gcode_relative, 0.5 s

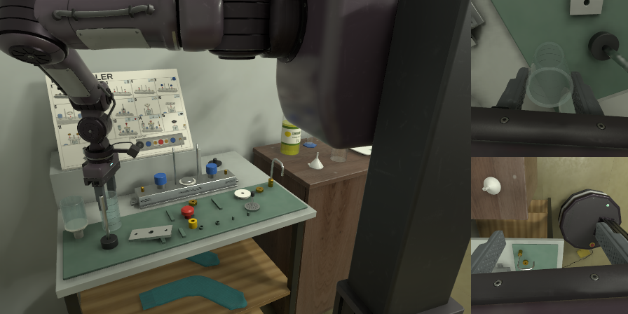R 420 -331 363, -1 0 -100, -96 -26 1, 110. L 405 482 93, 0 0 -100, -94 35 0, 49. Camera -404 382 531, 88 -28 -39, -31 -95 1

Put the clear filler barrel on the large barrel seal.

T1 G91 G1 X0.3 Y0.2 Z0.0
T2 G91 G1 X2.2 Y-3.4 Z22.1 A0.0 B0.0 C0.0 S43.5
